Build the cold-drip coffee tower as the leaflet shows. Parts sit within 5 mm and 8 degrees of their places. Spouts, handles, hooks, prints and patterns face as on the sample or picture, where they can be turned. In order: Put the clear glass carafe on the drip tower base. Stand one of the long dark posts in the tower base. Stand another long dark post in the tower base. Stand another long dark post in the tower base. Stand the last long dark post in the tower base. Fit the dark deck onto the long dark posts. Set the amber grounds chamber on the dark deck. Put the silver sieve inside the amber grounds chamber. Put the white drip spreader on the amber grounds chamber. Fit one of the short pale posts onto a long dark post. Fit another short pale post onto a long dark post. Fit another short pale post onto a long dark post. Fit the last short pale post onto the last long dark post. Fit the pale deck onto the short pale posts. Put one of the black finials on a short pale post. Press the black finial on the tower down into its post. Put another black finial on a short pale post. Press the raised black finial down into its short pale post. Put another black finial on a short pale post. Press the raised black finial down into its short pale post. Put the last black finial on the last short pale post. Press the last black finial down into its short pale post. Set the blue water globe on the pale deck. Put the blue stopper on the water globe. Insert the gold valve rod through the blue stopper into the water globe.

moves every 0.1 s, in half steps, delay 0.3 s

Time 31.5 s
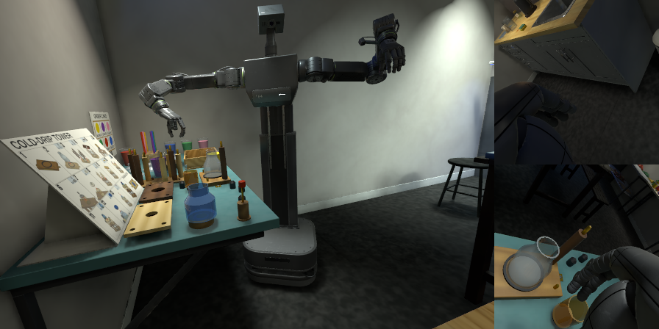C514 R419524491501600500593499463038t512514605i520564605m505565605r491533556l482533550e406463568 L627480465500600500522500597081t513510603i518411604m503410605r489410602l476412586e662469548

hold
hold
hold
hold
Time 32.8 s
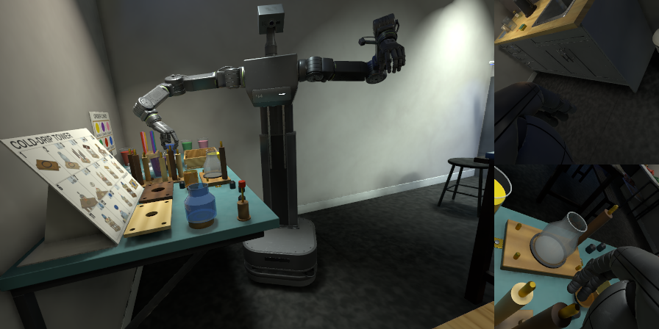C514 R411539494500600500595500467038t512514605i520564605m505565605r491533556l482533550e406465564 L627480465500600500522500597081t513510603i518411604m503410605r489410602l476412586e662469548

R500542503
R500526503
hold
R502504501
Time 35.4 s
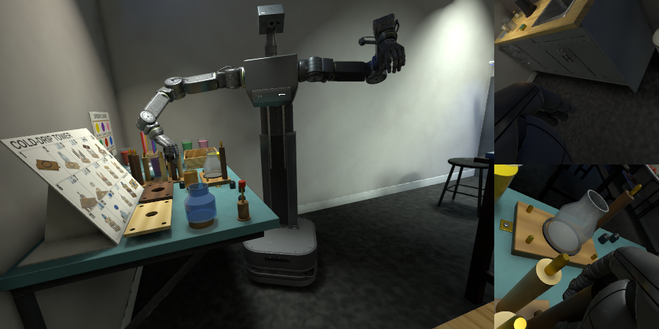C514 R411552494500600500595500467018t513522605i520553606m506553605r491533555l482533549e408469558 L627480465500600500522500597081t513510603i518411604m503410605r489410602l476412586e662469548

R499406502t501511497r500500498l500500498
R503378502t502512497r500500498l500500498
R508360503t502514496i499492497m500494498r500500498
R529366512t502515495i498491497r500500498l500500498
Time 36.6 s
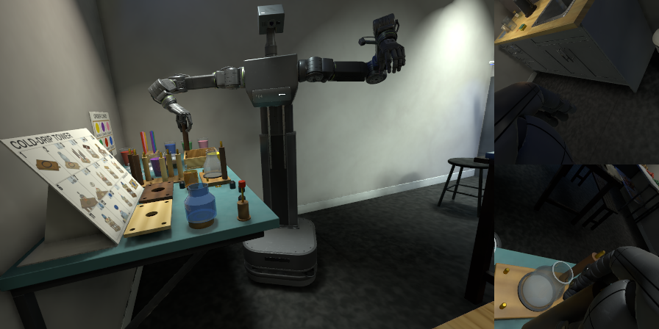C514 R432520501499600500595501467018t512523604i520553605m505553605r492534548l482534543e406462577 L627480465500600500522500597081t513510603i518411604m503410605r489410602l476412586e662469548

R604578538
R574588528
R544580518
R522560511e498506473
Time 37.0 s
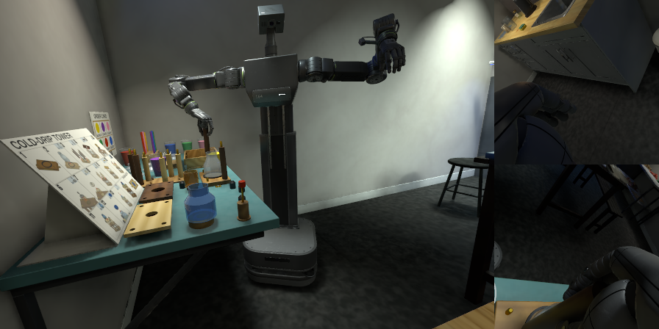C514 R452528508499600500595501467017t512523604i520553605m505553605r492535547l482535543e407464580 L627480465500600500522500597081t513510603i518411604m503410605r489410602l476412586e662469548

hold
hold
R502504504
hold
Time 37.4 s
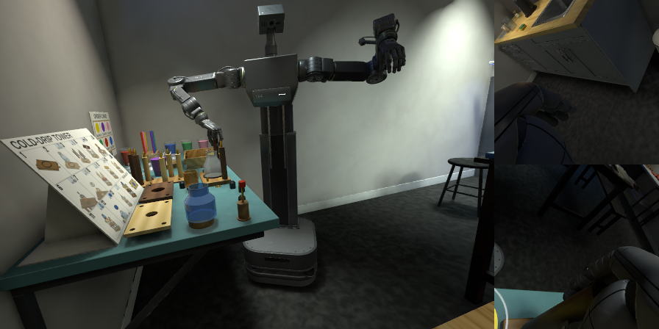C514 R460541510500600501595500467017t512523604i520553605m505553605r492535547l482535543e406465575 L627480465500600500522500597081t513510603i518411604m503410605r489410602l476412586e662469548

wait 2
R499508502501500498500t502521493i498488496m500491496r500501500
R498516503501500496500t502523492i498487496m500490496
R498524503t502524491i498486495m500489495
R499524504
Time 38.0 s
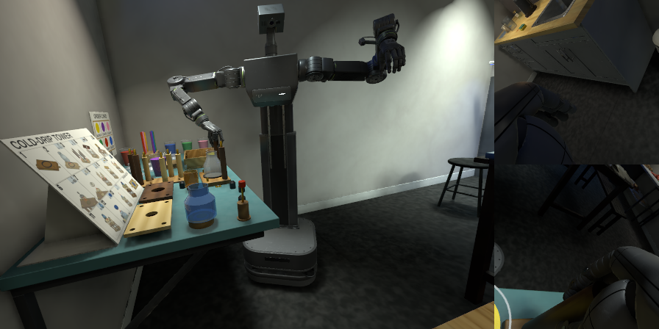C514 R460541511500600500595500467017t512523604i520553605m505553605r492535547l482535543e406465574 L627480465500600500522500597081t513510603i518411604m503410605r489410602l476412586e662469548

R500526503
R500526503t504524491
R500528503
R500532503
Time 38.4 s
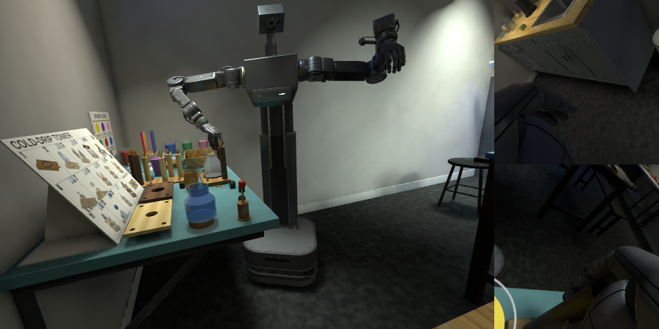C514 R460545511502600501595499467017t511523604i520552605m506553605r492536547l482535543e406466573 L627480465500600500522500597081t513510603i518411604m503410605r489410602l476412586e662469548

R498536503
R496536502
R498530503
hold
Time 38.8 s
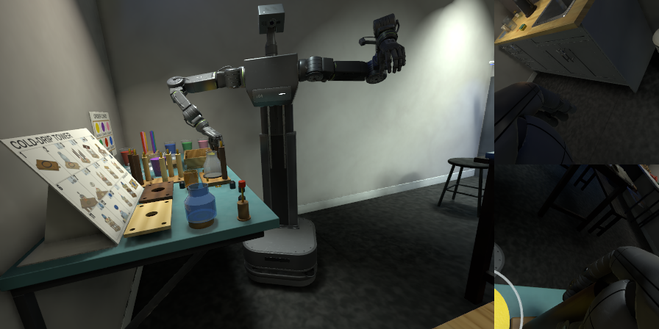C514 R460548511502600501595498467016t511523604i520552605m506553605r492536547l482535543e406467571 L627480465500600500522500597081t513510603i518411604m503410605r489410602l476412586e662469548

hold
hold
R496508502t503523493i498489497m499491497
R496500502t503520494i499491497m499492497
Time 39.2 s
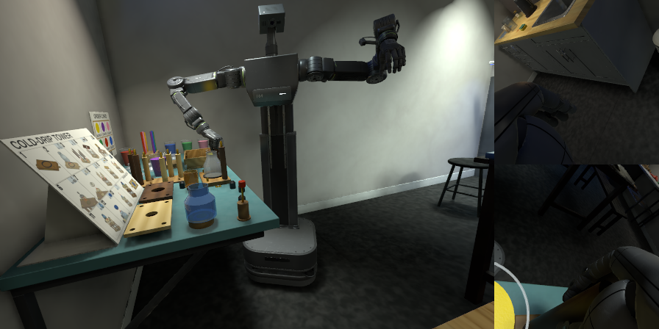C514 R460550511501600500595499467016t511523604i520551605m506552604r492536547l482535543e406468570 L627480466500600500522500597081t513510603i518411604m503410605r489410602l476412586e662469548

R497498500t503518495m499493498
Rt503517495i499492497
Rt502516496m500494498
Rt502515496i498493498
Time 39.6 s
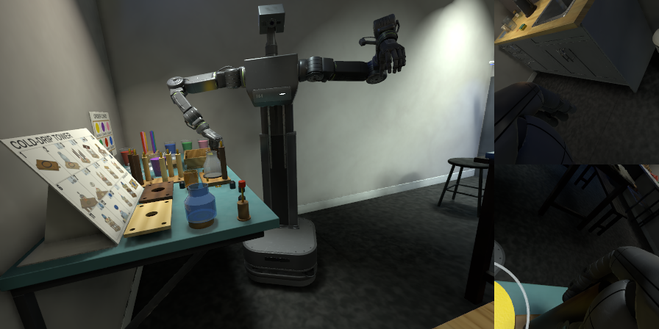C514 R460550511502600500595499467017t511523604i520551605m505553604r492536547l482535543e406468571 L627480465500600500522500597081t513510603i518411604m503410605r489410602l476412586e662469548

hold
Rt502514496
Rt501511497i499495498m500496498
Rt500504499i500498499m500499499
Rt500499500i500501500m500501500
Rt500499500i500501500m500501500
Rt500498500i500502500m500502500
Rt500498500i500502500m500502500
Rt501495500i500507500m500506500r500499501l500499501
Rt501493500i500511500m500509500r500499504
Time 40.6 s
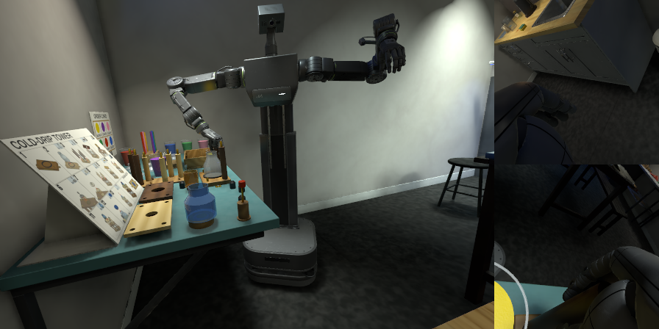C514 R460550511502600501595499467021t511520604i520553605m505555605r492536547l482535543e406468571 L627480465500600500522500597081t513510603i518411604m503410605r489410602l476412586e662469548

Rt501495500i500509500r500499503l501498504
Rr500499506l500499503
Rl501499505
Rm500501501r500499504
R499498502l501500503
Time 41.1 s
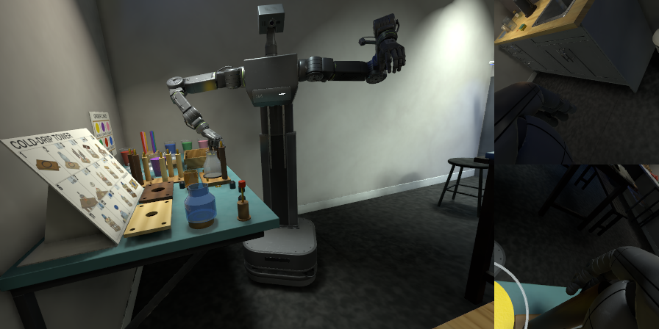C514 R460550511502600501595499467036t512515604i520563605m505563605r492535550l482534544e406468571 L627480465500600500522500597081t513510603i518411604m503410605r489410602l476412586e662469548

R499482502
R499460502l500500501
R497428500
R493400500
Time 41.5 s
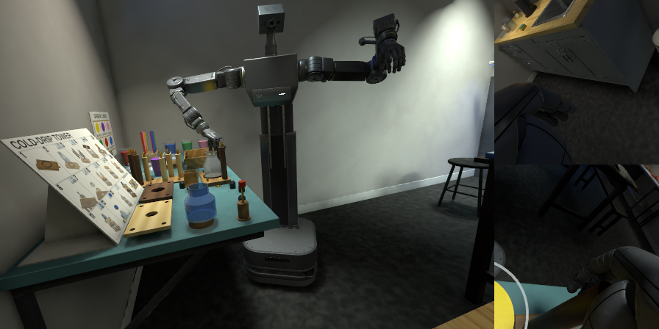C514 R460550511502600501595499467038t512514604i520564605m505565605r492534555l482533549e406468571 L627480465500600500522500597081t513510603i518411604m503410605r489410602l476412586e662469548

R476386495500504500500
R456386489500510500500
R430404480500524500500
R410428473500536500500
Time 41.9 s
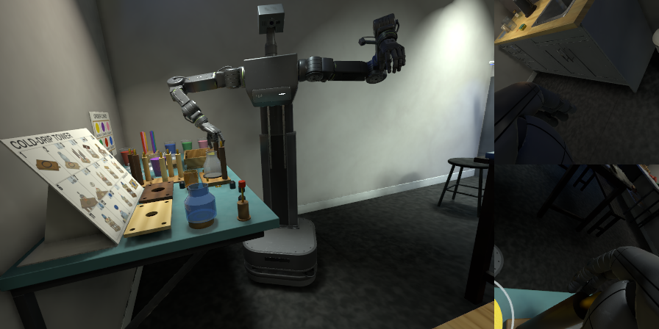C514 R459541511502600501595499467039t512514604i520564605m505565606r492533555l482533550e406465575 L627480465500600500522500597081t513510603i518411604m503410605r489410602l476412586e662469548

R392452467500544500500
R379468462502548501500
R370478460502548501500
R365482456502550501500
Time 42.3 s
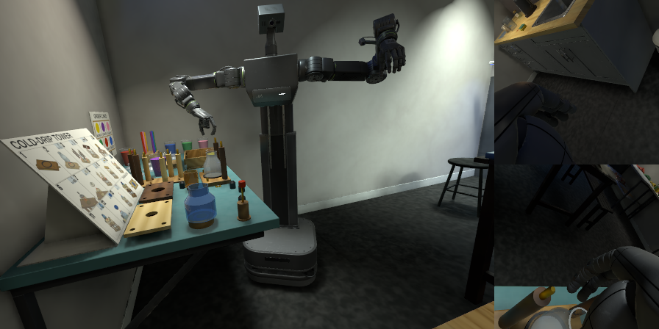C514 R450525508502600500591499458039t512514604i520564605m505565606r492533555l482533550e407463583 L627480465500600500522500597081t513510603i518411604m503410605r489410602l476412586e662469548

R364482455499550502500
R362482457499550502500
R364484458500550503500
R364484458500550503500
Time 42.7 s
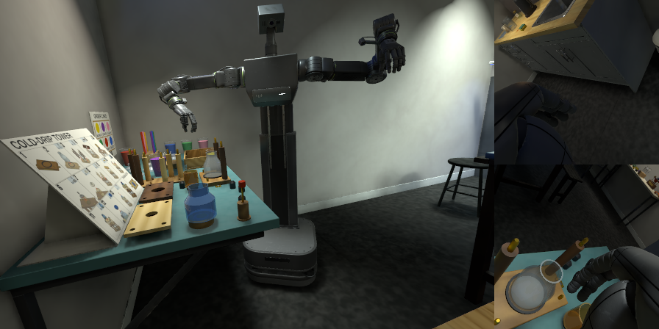C514 R430520501502600501576499436039t512514604i520564605m505565606r492533555l482533550e407462586 L627480465500600500522500597081t513510603i518411604m503410605r489410602l476412586e662469548

R362484457500550503500
R365486456499550504500
R370492457499550504500
R379502462499548504500
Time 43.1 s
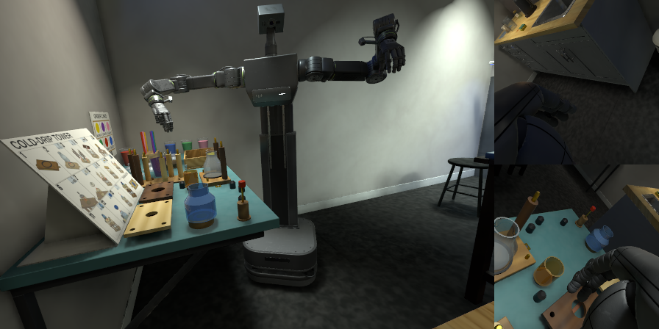C514 R409517494502600501556500417039t512514604i520565605m505565606r492533555l482533550e407462583 L627480465500600500522500597081t513510603i518411604m503410605r489410602l476412586e662469548

R398528469500540503500e496500445
R421554476500528503500e500504447
R451566486500516503500e501508456
R473560492e501508468
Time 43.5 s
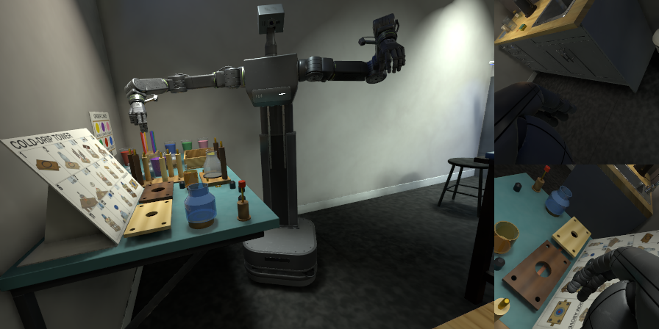C514 R385516486501600501529500404039t512514604i520565605m505565606r492533555l482533550e406462573 L627480465500600500522500597081t513510603i518411604m503410605r489410602l476412586e662469548

R488542499e504508485
R497522500499502502500
hold
hold
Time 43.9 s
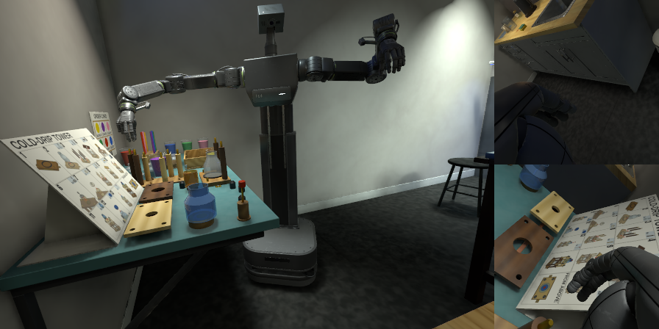C514 R377526483501600501520501402039t512514604i520565605m505565606r492533555l482533550e406463567 L627480465500600500522500597081t513510603i518411604m503410605r489410602l476412586e662469548

hold
hold
R502512501499500502500
R502526501
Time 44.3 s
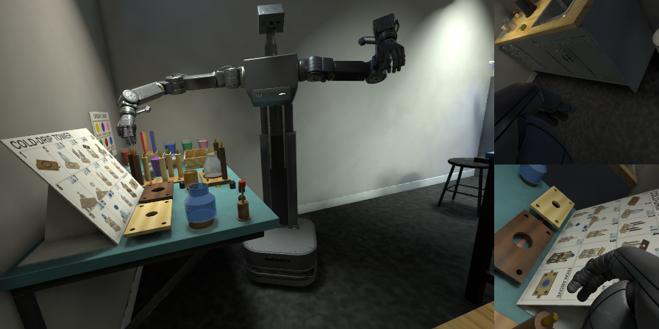C514 R377528483501600500519500402039t512514604i520565605m505565606r492533555l482533550e406464567 L627480465500600500522500597081t513510603i518411604m503410605r489410602l476412586e662469548

R502548501
R500562500
R499574502
R502576501
R500572503
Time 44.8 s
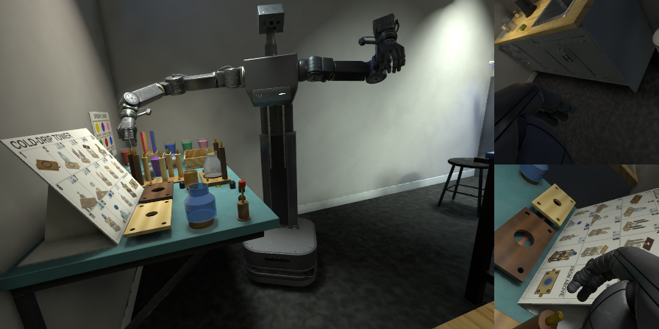C514 R377533483500600500519500402039t512514604i520565605m505565606r492533555l482533550e406466565 L627480465500600500522500597081t513510603i518411604m503410605r489410602l476412586e662469548

R500566503
R500554503
R502542501
R500526503
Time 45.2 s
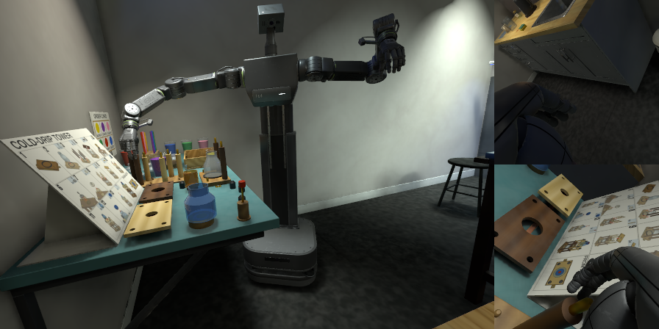C514 R377543483500600500519500402039t512514604i520565605m505565606r492533555l482533550e407469562 L627480465500600500522500597081t513510603i518411604m503410605r489410602l476412586e662469548

hold
hold
hold
hold
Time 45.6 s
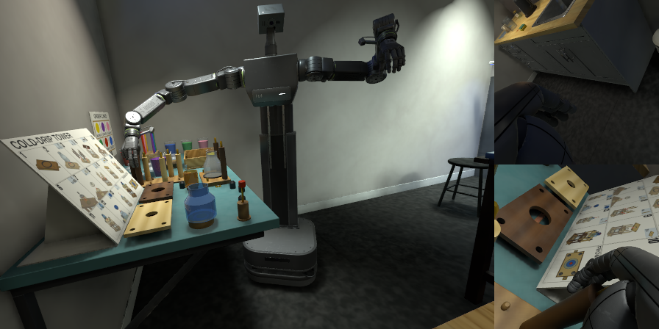C514 R377551483500600500519500402039t512514604i520565605m505565606r492533555l482533550e408473559 L627480465500600500522500597081t513510603i518411604m503410605r489410602l476412586e662469548

Rt500505500i500495500m500494500
hold
Rt500505500i500495500m500494500
Rt500504500i500495500m500494500
Rt500504500i500495500m500494500
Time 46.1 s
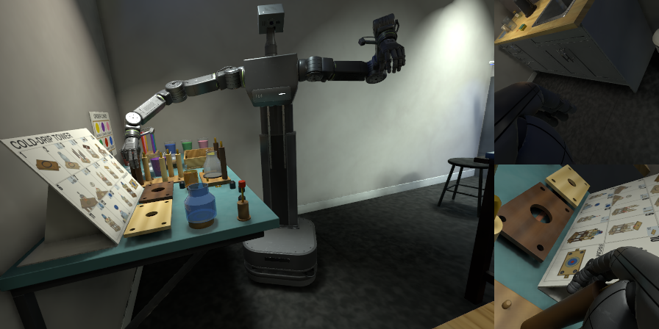C514 R377552483500600500519500402034t512516605i520562605m505562606r492533555l482533550e408474559 L627480465500600500522500597081t513510603i518411604m503410605r489410602l476412586e662469548

Rt500504500i500495500m500494500
Rt500505500i500494500m500494500
Rt501500500i500494500
Rt500503499i499498499m500498498
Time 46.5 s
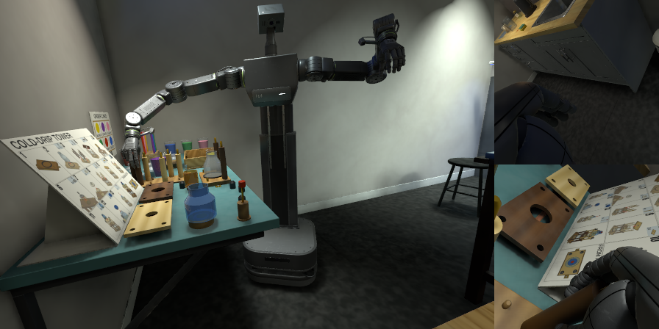C514 R377552483500600500519500402022t512521605i520556605m505555606r492533555l482533550e408474559 L627480465500600500522500597081t513510603i518411604m503410605r489410602l476412586e662469548

Rt501510498i499497499m500496498r500500499l500500499
Rt501517495i499496498m500495497r500500497l500500498
Rt501517495i499494498m500493497
R502488501i499492498m500492497l501500498
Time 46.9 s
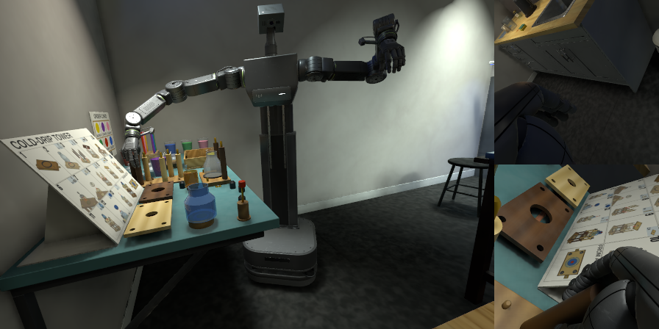C514 R377552483500600500519500402020t513520605i520553606m505552605r492533555l482533550e408474559 L627480465500600500522500597081t513510603i518411604m503410605r489410602l476412586e662469548

R502472501t501515496m500491497r500500498l501500498
R510446500i499491497r500500498
R524418498r500500498l500500498e490456537
R550408493e490450547
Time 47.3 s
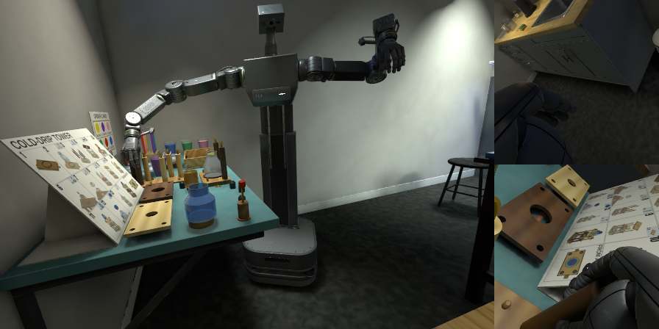C514 R377551483500600500519500402017t513523604i520554606m505553605r492533552l483533547e408474559 L627480465500600500522500597081t513510603i518411604m503410605r489410602l476412586e662469548

R581414488i498493498r500500498l500500498e491454548
R609434482
R628456479
R638472476r499501499l500501499
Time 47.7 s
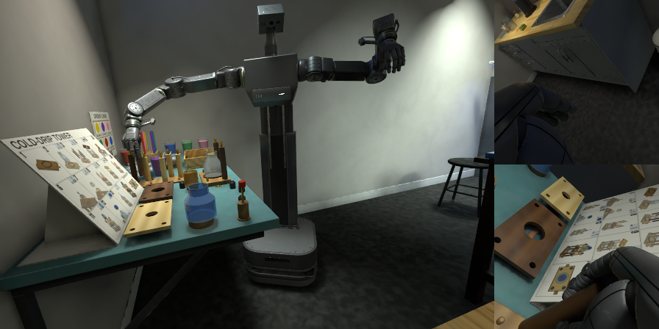C514 R383538482500600500519500402017t512523604i521553605m506552606r492533550l482533545e406466566 L627480465500600500522500597081t513510603i518411604m503410605r489410602l476412586e662469548

R641482476
R642484477
R642486477
R642486477t502516495r500501499l500501499
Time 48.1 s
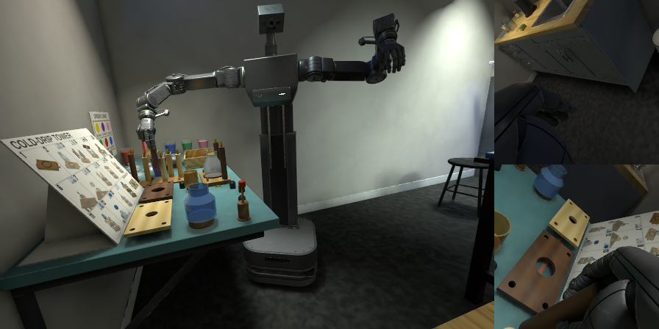C514 R401533479499600500519501402017t512523604i520553605m506552606r492534549l482534544e406463570 L627480465500600500522500597081t513510603i518411604m503410605r489410602l476412586e662469548

R642486477
R642490477e505496444
R642494477e509494432
R628512479
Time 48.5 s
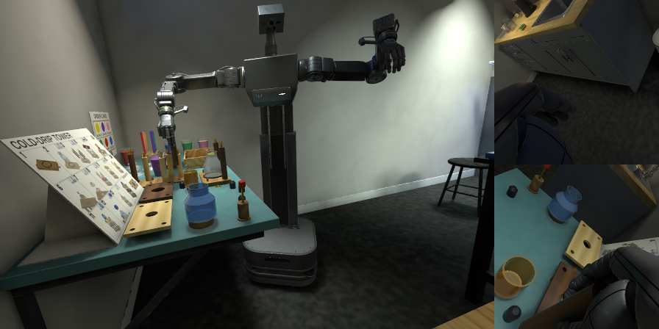C514 R427530474499600500519501402017t513523604i520553605m506552606r491535548l482535543e406463566 L627480465500600500522500597081t513510603i518411604m503410605r489410602l476412586e662469548

R608542483
R576562489
R545566496
R520550500
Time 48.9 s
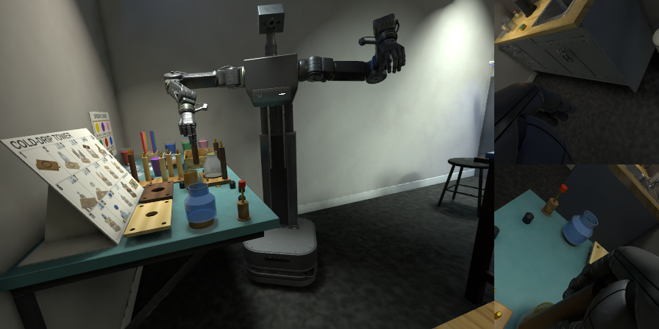C514 R446531471499600500519501402017t513523604i520553605m506552606r491535547l482535543e407462557 L627480465500600500522500597081t513510603i518411604m503410605r489410602l476412586e662469548

hold
hold
hold
hold
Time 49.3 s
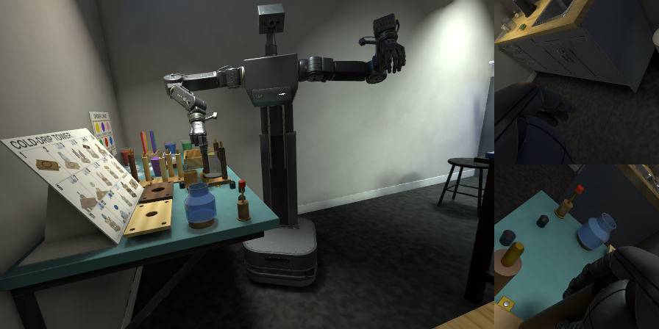C514 R453541469500600500519501402017t513523604i520553606m506552606r491535547l482535543e409467549 L627480465500600500522500597081t513510603i518411604m503410605r489410602l476412586e662469548

hold
R499508502497500500500t502522492i498489496m499489494r500501500
R499516502494500501500t503524492i498488496m499488494
R499522502
R500524503r500501499
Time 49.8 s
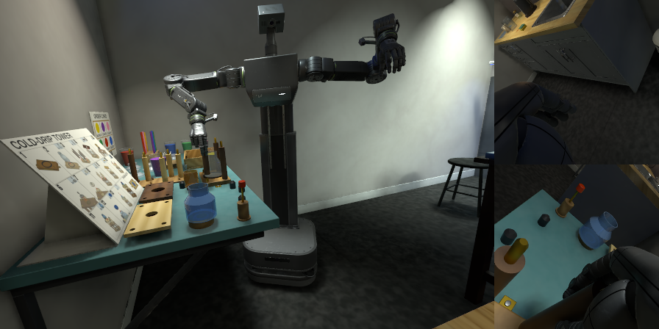C514 R453541469500600500519500402017t513523604i520553606m506552606r491535547l482535543e410467549 L627480465500600500522500597081t513510603i518411604m503410605r489410602l476412586e662469548

R500526503t502524491
R499526502
R499528502
R498532503
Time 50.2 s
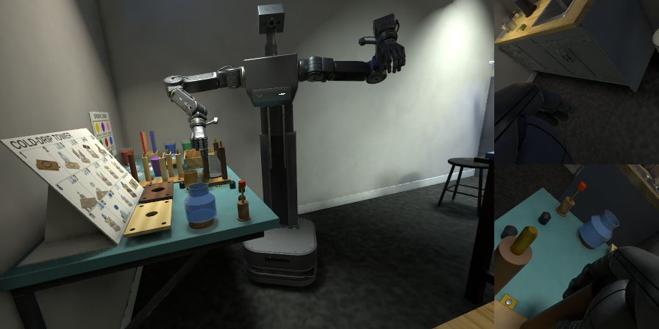C514 R453545469499600498519498402017t513523604i520553605m505552605r492536547l482535543e410469549 L627480465500600500522500597081t513510603i518411604m503410605r489410602l476412586e662469548

R498538503
R498540503
R498532503
hold
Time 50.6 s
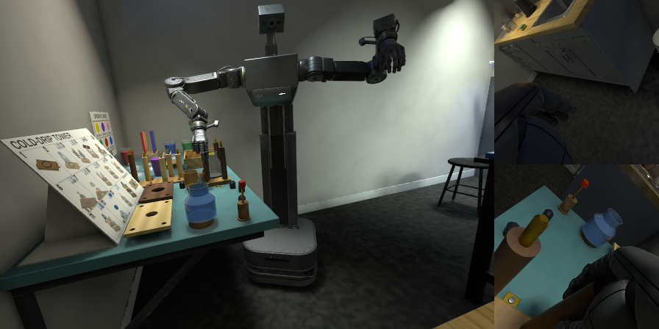C514 R453548469499600498519498402016t512523604i520553605m505552605r492536547l482535543e410471548 L627480466500600500522500597081t513510603i518411604m503410605r489410602l476412586e662469548

hold
hold
R498522503
hold
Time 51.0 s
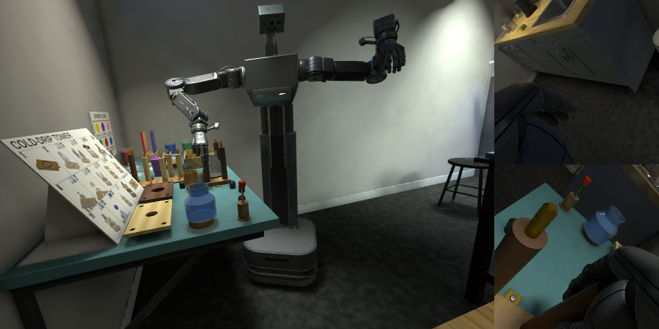C514 R453550469499600497519497402016t511523604i520552605m505551605r492536547l482535543e411472548 L627480466500600500522500597081t513510603i518411604m503410605r489410602l476412586e662469548

R498520503t503523493m500489496
R498514503t503520494i499491497m500491497
R498508503t503518495i499492498m500492497
R498502503t503517495i499493498e500492497
R498498503t502516496i498494498m500493498
R499498504t502515496
hold
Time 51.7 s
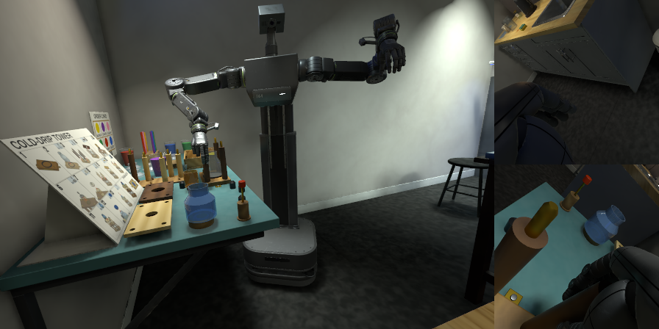C514 R453550469499600498519498402017t512522604i520552605m505551605r492536547l482535543e411472547 L627480465500600500522500597081t513510603i518411604m503410605r489410602l476412586e662469548

Rt502515496i499494498m500494497
Rt502514496
hold
hold
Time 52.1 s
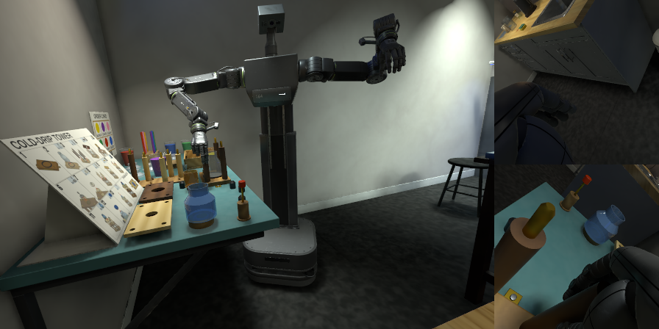C514 R453550469499600498519498402017t512522604i520552605m505551605r492536547l482535543e410471547 L627480465500600500522500597081t513510603i518411604m503410605r489410602l476412586e662469548

Rt501507499i500497499m500497499
Rt500499500i500499500m500499500
Ri500501500m500501500
Rt500499500i500502500m500502500
Rt500498500i500502500m500502500
Rt500497500i500503500m500502500
Rt501492500i500509500m500511500r500499503l500499503
Rt501494500i500509500
Rt501497500m500508500r500498506l500499505
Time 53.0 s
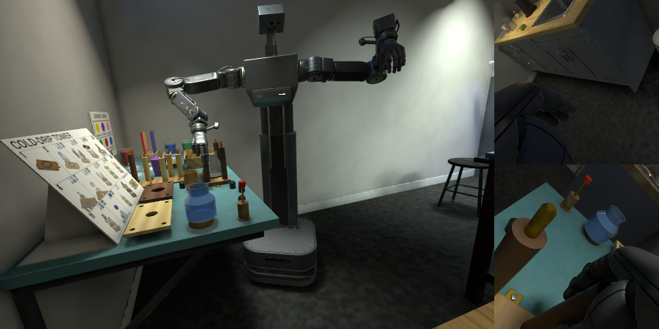C514 R453550469499600498519498402023t511519605i520555605m505554605r492536547l482535543e410471547 L627480465500600500522500597081t513510603i518411604m503410605r489410602l476412586e662469548

Rr500500503
Rr500500503
Rr500500502l500500501
R499490502l500500501
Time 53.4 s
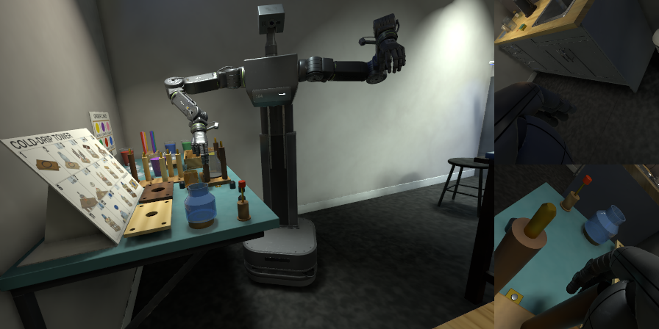C514 R453550469499600498519498402038t512514605i520564605m506565605r492535551l482534547e410471547 L627480465500600500522500597081t513510603i518411604m503410605r489410602l476412586e662469548

R499476502r500500502
R496448502500502500500r500500501
R490420503500504500500l501500501
R474402508500506500500r500499501
R451398516501508498500
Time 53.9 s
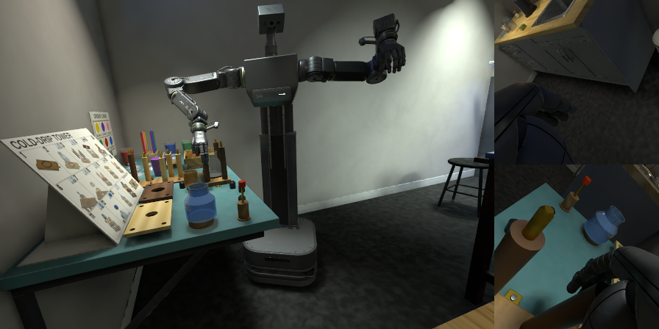C514 R453549469499600498519498402038t512514605i520564605m506565605r492535554l481534549e410470548 L627480465500600500522500597081t513510603i518411604m503410605r489410602l476412586e662469548

R420412523503508500500l500499501
R397436528501508498500
R379462532
R369480534500506500500
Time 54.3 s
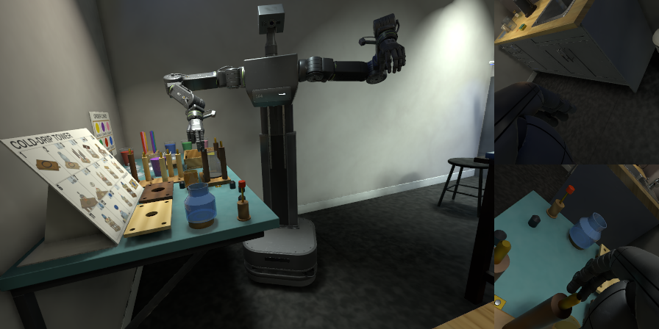C514 R449535470499600498516498401038t512514605i520564605m506565605r492534555l482534549e408465554 L627480465500600500522500597081t513510603i518411604m503410605r489410602l476412586e662469548

R366490535502506501500
R365494536502508501500
R364496535
R364496535500506500500
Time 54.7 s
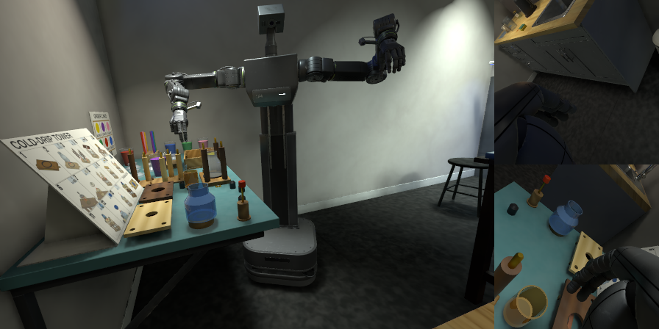C514 R432527474500600499513499401038t512514605i520564605m506565605r492534556l482533550e406462566 L627480465500600500522500597081t513510603i518411604m503410605r489410602l476412586e662469548

R364496535500506500500
R365496536500506500500
R365496536502506501500
R366496535502506501500
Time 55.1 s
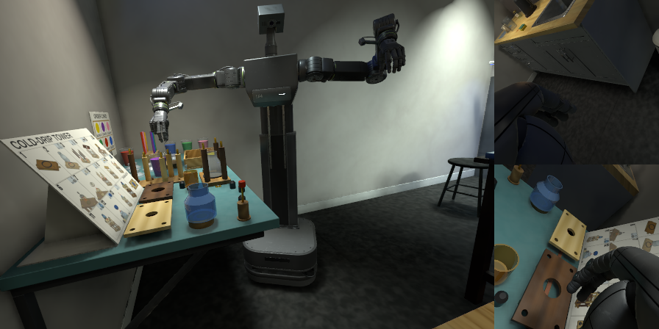C514 R407526480500600499509499400038t512514605i520564605m506565605r492534556l482533550e406463576 L627480465500600500522500597081t513510603i518411604m503410605r489410602l476412586e662469548

R370496533502506501500
R376496532499506502500e497498478
R397500528499506502500e498498473
R426510522e498500476
